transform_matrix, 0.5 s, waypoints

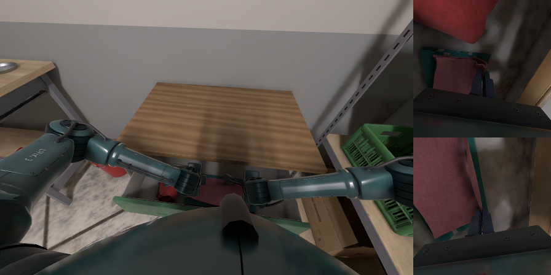R 417 -104 705, 53 -1 -85, 85 2 53, 4. L 414 97 711, 53 0 -85, 85 1 53, 5. Base. Camera 108 12 1295, 67 10 -73, 15 -99 0
right matrix: -0.011 0.849 0.528 0.417 1.000 0.021 -0.013 -0.104 -0.022 0.528 -0.849 0.705; gripper: 0.004
left matrix: -0.007 0.851 0.526 0.414 1.000 0.011 -0.003 0.097 -0.008 0.526 -0.851 0.711; gripper: 0.005
base: 0.000 0.000 0.000

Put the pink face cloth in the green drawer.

right matrix: -0.011 0.849 0.528 0.417 1.000 0.021 -0.013 -0.105 -0.022 0.527 -0.849 0.706; gripper: 0.026
left matrix: -0.007 0.846 0.533 0.414 1.000 0.010 -0.002 0.097 -0.007 0.533 -0.846 0.711; gripper: 0.026
